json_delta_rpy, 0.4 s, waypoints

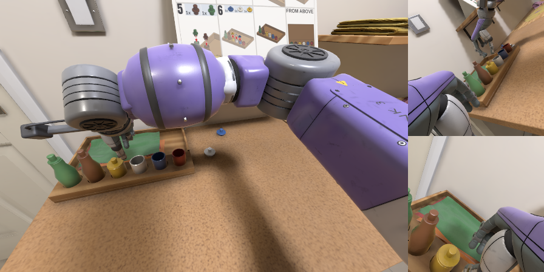R 557 99 112, 10 6 -99, 99 12 11, 24, tips 15 27 124, 23 67 126, 6 67 125, -10 41 63. L 414 389 97, 24 -24 -94, -66 67 -34, 51, tips 15 -14 124, 21 -80 125, 4 -80 125, -13 -81 122. Base. Head -17 36. Camera 214 -25 370, 77 -24 -59, -29 -96 0

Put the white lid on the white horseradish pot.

{"right": {"position": {"x": 13.4, "y": -163.7, "z": -11.2}, "rotation": {"roll": -2.9, "pitch": 1.7, "yaw": -8.7}, "grip": 0.26, "thumb": {"thumb_x": 0.1, "thumb_y": 0.2, "thumb_z": 0.0}, "index": {"index_x": 0.0, "index_y": 0.3, "index_z": 0.1}, "middle": {"middle_x": 0.1, "middle_y": -0.3, "middle_z": -0.1}, "ring": {"ring_x": 0.0, "ring_y": -0.5, "ring_z": 3.4}}, "left": {"position": {"x": 0.3, "y": -0.3, "z": 0.0}, "thumb": {"thumb_x": 0.2, "thumb_y": 0.0, "thumb_z": 0.0}, "index": {"index_x": 0.0, "index_y": 0.6, "index_z": 0.0}, "middle": {"middle_x": 0.1, "middle_y": 0.8, "middle_z": 0.0}, "ring": {"ring_x": 0.0, "ring_y": 0.6, "ring_z": 0.0}}}
